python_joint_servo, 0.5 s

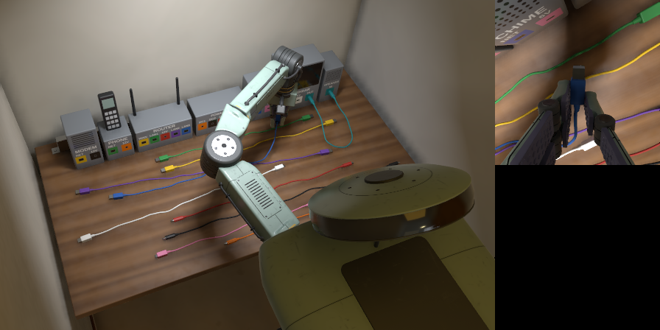R joints -23 102 89 80 -100 -91 -28, 797 -177 889, 3 -1 -100, -49 -87 -1, 14. Torso joints 619. Base. Camera -181 417 2123, 54 -28 -79, -39 -92 6
arm.servo_j([-0.408, 1.776, 1.561, 1.398, -1.747, -1.589, -0.484])
arm.gripper.move(0.014)
torso.move(0.619)
base.move(0.000, 0.000, 0.000)

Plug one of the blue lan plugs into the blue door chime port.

arm.servo_j([-0.406, 1.766, 1.610, 1.309, -1.738, -1.561, -0.826])
arm.gripper.move(0.000)
